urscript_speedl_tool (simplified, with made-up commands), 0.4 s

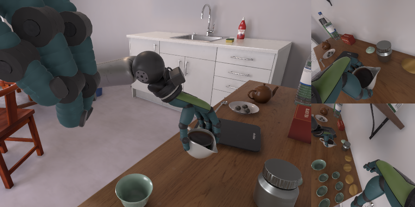R -106 47 115, 0 100 0, 99 0 11, 96, tips 15 -12 123, 21 106 124, 4 106 125, -13 107 122, -28 104 102. L 110 297 421, 12 95 -29, -93 1 -37, 67, tips 16 -7 125, 21 -88 125, 4 -89 125, -13 -84 122, -28 -84 109. Camera 408, 0 42 91, 100 0 0

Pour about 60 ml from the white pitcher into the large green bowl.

right: speedl(in_tool([0.000, 0.000, 0.000, 0.00, 0.00, 0.00]), a=5)
right: rq_move(0)
right: set_thumb([0.000, 0.000, 0.000])
right: set_index([0.000, 0.000, 0.000])
right: set_middle([0.000, 0.000, 0.000])
right: set_ring([0.000, 0.000, 0.000])
right: set_little([0.000, 0.000, 0.000])
left: speedl(in_tool([-0.029, 0.159, -0.014, -0.16, -0.08, 0.55]), a=5)
left: rq_move(118)
left: set_thumb([0.000, 0.000, 0.000])
left: set_index([0.000, 0.000, 0.000])
left: set_middle([0.000, 0.000, 0.000])
left: set_ring([0.000, 0.000, 0.000])
left: set_little([0.000, 0.000, 0.000])
